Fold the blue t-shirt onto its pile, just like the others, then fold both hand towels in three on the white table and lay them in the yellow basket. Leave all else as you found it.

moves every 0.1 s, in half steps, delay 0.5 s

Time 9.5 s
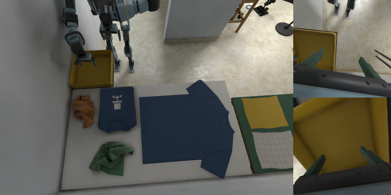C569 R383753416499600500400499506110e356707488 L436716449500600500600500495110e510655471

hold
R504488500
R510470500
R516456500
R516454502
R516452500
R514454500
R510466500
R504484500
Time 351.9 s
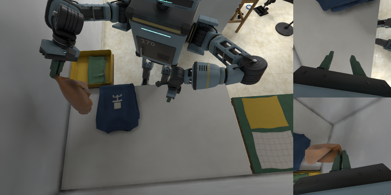C569 R419622313454565439450424458004e409625398 L544708329497599487521514597052e623633337

B492530554
B493527548
B495522540
R496500500 B497517530
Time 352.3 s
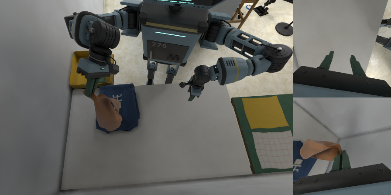C569 R453622296464564433458424450004e426625381 L573708332499599486505514599052e647633350

B498511520
B499505509
hold
hold
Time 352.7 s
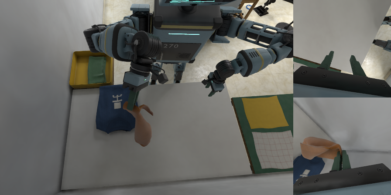C569 R490621285475564427466424444004e449625364 L603708340501599486489514598052e672633370

hold
hold
hold
hold
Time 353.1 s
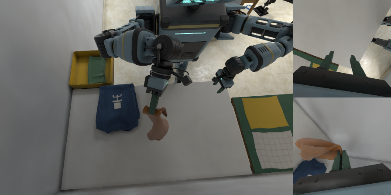C569 R505621282480564426470424442004e459625359 L614708345502599487482514597052e681633379

hold
hold
hold
hold
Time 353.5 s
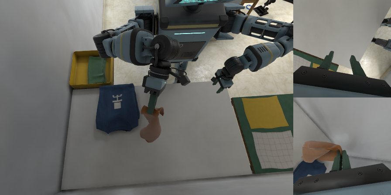C569 R504622282480564426470424442004e459625359 L613708345502599487483514598052e681633379

hold
hold
hold
R506500501500502500500 L498500500500496504500
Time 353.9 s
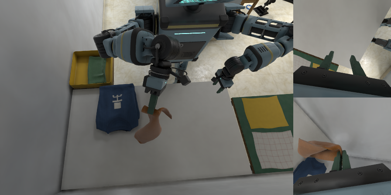C569 R504621282480564426470424442004e459625359 L613708345502599487483514598052e681633379

R514500502502504500500 L494500499499492508500
R522500503504504500500 L490500499497486512500
R528502503504506499500 L488500499496482516500
R528504501504508499500 L486500498496480518500
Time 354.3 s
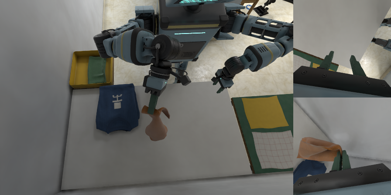C569 R504621282480564426470424442004e459625359 L613708345502599487483514598052e681633379

R530504502504508499500 L484500496496480518500
R528504501504508499500 L482500496494480517500
R528504503504508499500 L482500496494480517500
R528504503504508499500 L480500498496480518500
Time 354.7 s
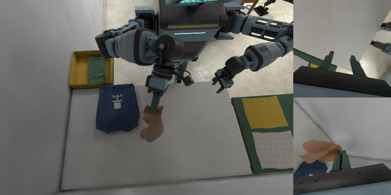C569 R507622282479565427469425442004e461624358 L612708344498599485476514596052e682634380

R530504502504508499500 L480500496496480518500
R528506501504508499500e530484500 L480500496496480518500
R528508501504508499500e528476505 L478500495496480518500
R528506503504508497500e530480504 L478498495496480516500
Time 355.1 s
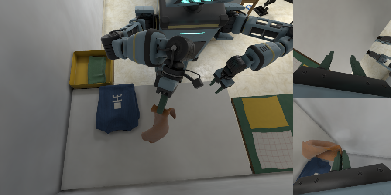C569 R513622283475568431464427442004e468623355 L609708344488597481460513591052e685636382

R528510501506508497500e532486500 L478500495496482516500
R528506501506506497500e532482504 L476498495494482517500
R528512501504508499500e532490500 L476502495496480518500
R528504503502508496500e534490498 L477496493494480517500
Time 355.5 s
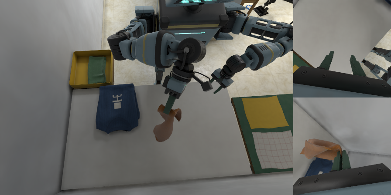C569 R519624283472570434460429442004e475620354 L604708343478594475446510583052e686639383

R526512501506510497500e536494498 L476500495492480515500
R526516501507512495500e538488501 L477502491489480511500
R528516501507514495500 L477500489485480508500
R528522501507514493500 L475502489485480508500e477510471
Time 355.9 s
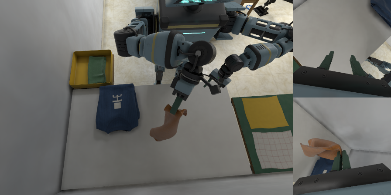C569 R525626283469573439455433441004e482617354 L600708342471590469433505574052e687641382

R528528501507512493500 L473502487485480508500e472510468
R526532501507512493500 L471504486485480508500
R526536499509514493500 L470502484485480508500
R526542499509514493500 L470506484485480508500
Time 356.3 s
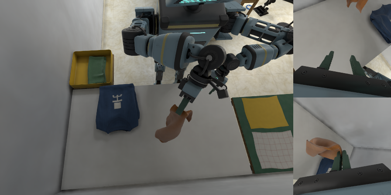C569 R531628284467576444449435443004e490614355 L595708340467585458423501563052e686643380

R528542499507514495500 L470504482483480508500
R528542499507514495500 L468504484483480508500
R526546499507514493500 L466504484485480508500e443524457
R526548499507514493500 L466504482485480508500e439522458
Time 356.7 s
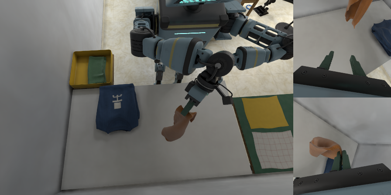C569 R537634284465581452440442445004e499617353 L588708337470576443413503549052e678648371

R526548499509514493500 L468504482485480506500e440526464
R522538499507510495500 L473504487487484504500e449524474
R516528500504508497500 L481502492491488505500
R508516501 L490504497496494503500
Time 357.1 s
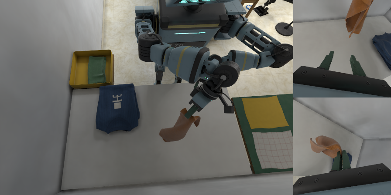C569 R543642284464584460433447448004e505621351 L582709334474568431407503537052e670653364

R502504500 L496500498
hold
hold
hold
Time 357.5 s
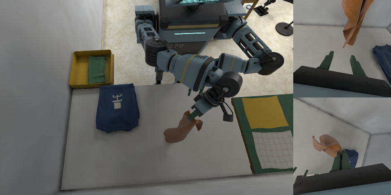C569 R548653283465588468426453452004e513627350 L575710330482559421403501523052e656659356

hold
hold
hold
hold
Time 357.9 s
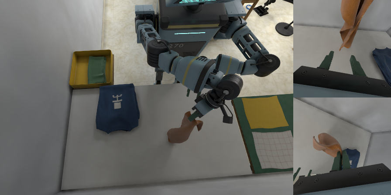C569 R549654284464588469425454453004e513627349 L574710330483557420402500521052e656659356

hold
hold
hold
hold
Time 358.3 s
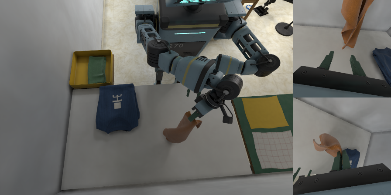C569 R549654284464588469425454453004e513627349 L574710330483557420402500521052e656659356

hold
hold
hold
hold
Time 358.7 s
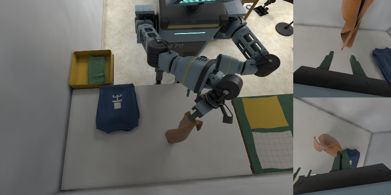C569 R549654284464588469425454453004e513627349 L574710330483557420402500521052e656659356

hold
hold
hold
hold
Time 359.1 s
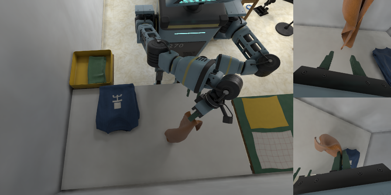C569 R549654284464588469425454453004e513627349 L574710330483557420402500521052e656659356

hold
hold
hold
hold
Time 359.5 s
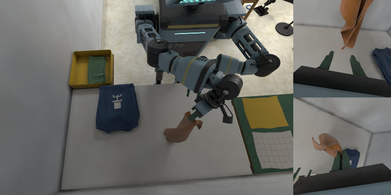C569 R549654284464588469425454453004e513627349 L574710330483557420402500521052e656659356

hold
hold
hold
hold
